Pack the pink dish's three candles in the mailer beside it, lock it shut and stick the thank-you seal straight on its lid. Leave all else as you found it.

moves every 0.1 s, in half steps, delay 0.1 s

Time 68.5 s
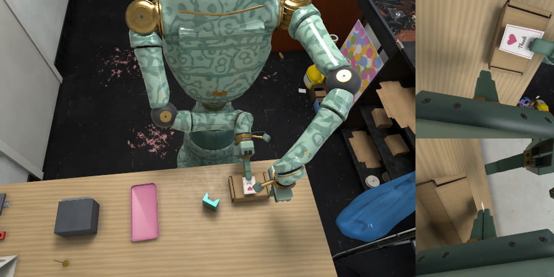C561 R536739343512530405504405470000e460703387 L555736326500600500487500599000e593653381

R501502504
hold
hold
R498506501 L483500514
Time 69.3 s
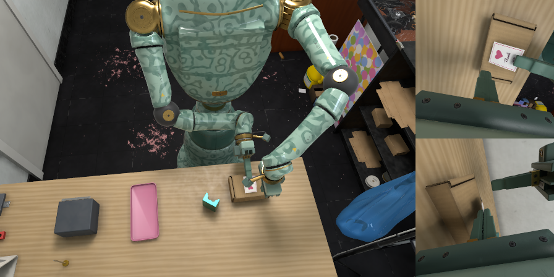C561 R536742343512530405504405470000e461704389 L544739332501600500487500599000e588652379

R499514503 L459528504
R501508504 L478526500
L493524500
R500500500 L500522500
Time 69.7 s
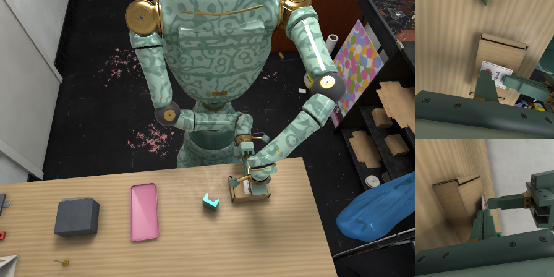C561 R536744344512530405504405470000e461704389 L538746333501600500487500599000e583657378

L499520503
L499512503
hold
hold
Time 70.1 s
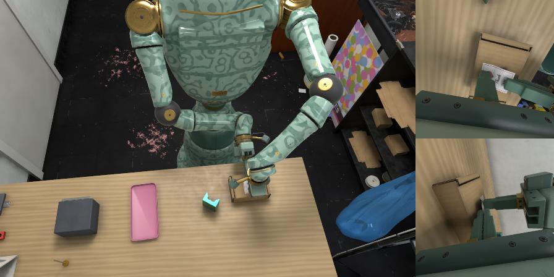C561 R536745343512530405504405470000e461704389 L538747333500600500487500599000e583658379

R500498500502500499512
hold
R500500500
hold
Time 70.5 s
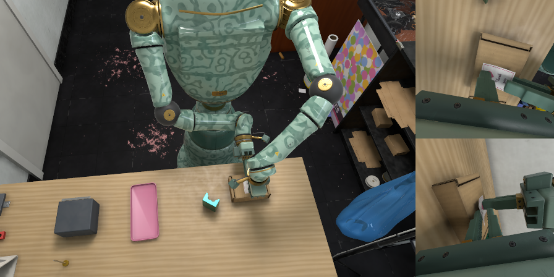C561 R536744344512531406503405469012e461704389 L538747333501600500487500599000e583658379

R499500503
R498500508
R497500514
R499500516
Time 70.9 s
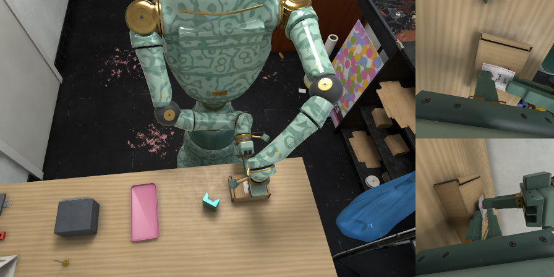C561 R536744345512531406503405469012e460705390 L538747333501600500487500599000e583658379

R497500517
R496498519
R488494518500496500500e484500494 L500500500
R474486511498490501500 L500484500
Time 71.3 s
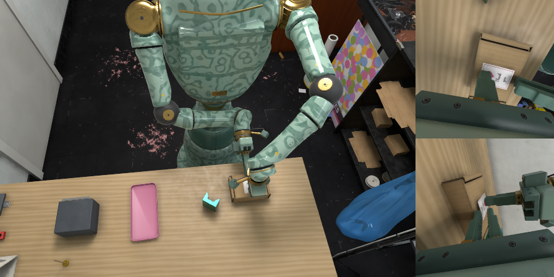C561 R535744349514531406504405469012e458706391 L538747333501600500487500599000e583658379

R453484496500486500500 L498472508
R433484481500484500500 L495476525
R421486470500486500500 L495494528
R419486464498488501500e411452462 L496514515e500500500
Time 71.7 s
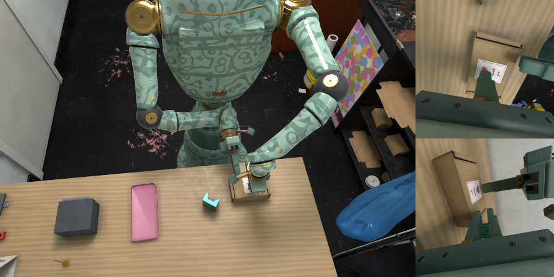C561 R521741346524531408507405470012e440701383 L537744337500600499487501599000e586654379

R419486461498490501520e416446466 L500524507e494510499
R419486461500492500500e418446476 L501520502e496512501
R430488468500494500513e429452486 L498512501
R448490478500496500500e448464492 L498506501
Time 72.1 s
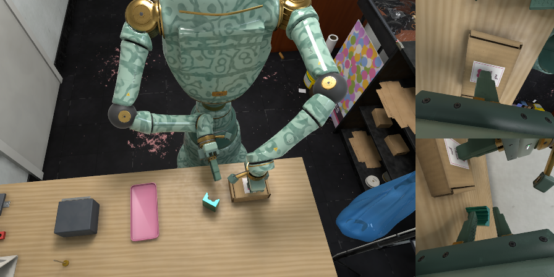C561 R502738338530531410510405471045e422689378 L537747337501600500487501599000e585656379

R468494486500498500500e469478497 L501502502
L501496502
R497500499 L500488507
L497476517
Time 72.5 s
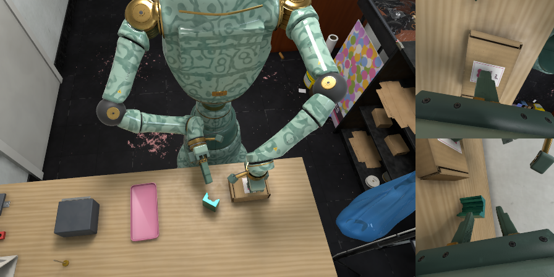C561 R499737336531531410510405471045e418686378 L537746339500600500487500599000e585655379

L496480522
L496500522
L499514516
L498522508
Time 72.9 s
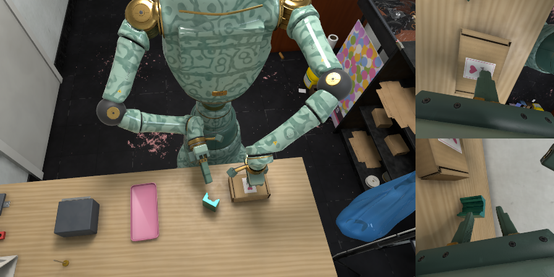C561 R499737337531531410510405471045e418686378 L537746342500600500487500599000e587654379

L499518503
hold
L501506502
hold
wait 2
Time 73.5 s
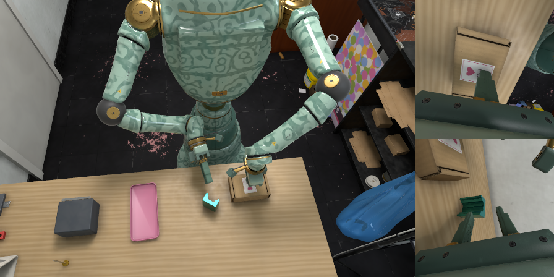C561 R499737337531531410510405471045e418686378 L537748343501600499487501599000e586655379

L501484502
L503462501501500502520
L508450497
L515450497500500500540
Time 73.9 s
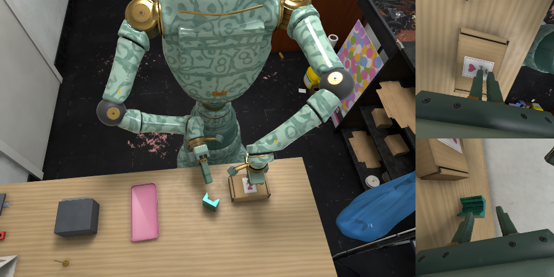C561 R499737337531531410510405471045e418686378 L538740342500600500487500599034e589651380

L521454495500500500539
L524456493500500500540e519468506
L526460492500500500531e517466507
L524466496e517478507
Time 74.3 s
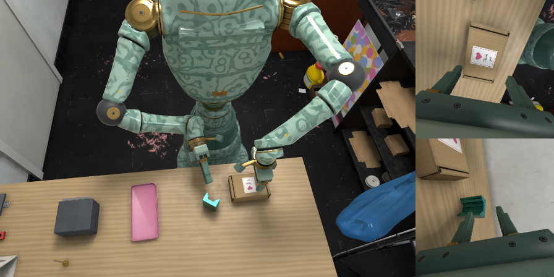C561 R499737337531531410510405471045e418687378 L543731341500600500487500599090e594644381

L515480497
L504494499
hold
hold
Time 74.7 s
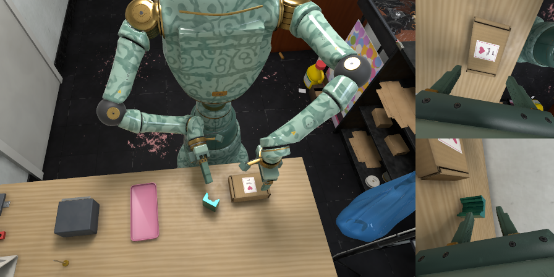C561 R499737337531531410510405471045e418687378 L545729340500600500487500599090e595642382

hold
hold
hold
hold
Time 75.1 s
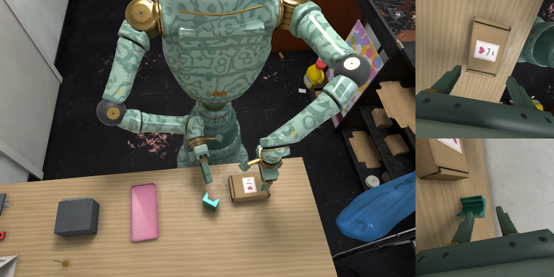C561 R499737337531531410510405471045e418687378 L545729340500600500487500599090e595642382

hold
hold
hold
hold
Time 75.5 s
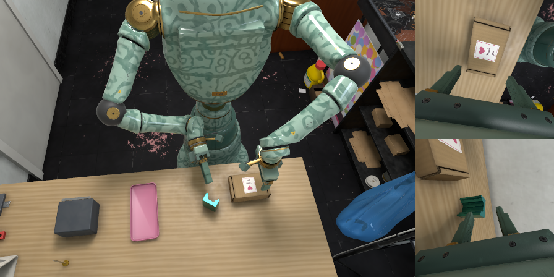C561 R499737337531531410510405471045e418687378 L545729340500600500487500599090e595643382

done
